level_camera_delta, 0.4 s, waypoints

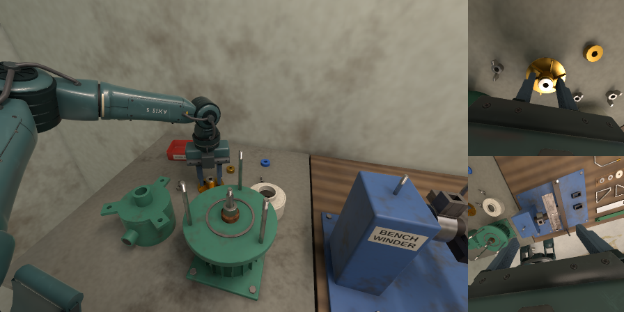R 329 37 206, 0 100 0, 93 0 -36, 110. L -68 393 450, 0 100 0, 99 0 11, 40. Base. Head 21 34. Camera 418, 0 57 82, 100 0 0

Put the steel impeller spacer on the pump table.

R500500500 L500500499500500500506 B500500500
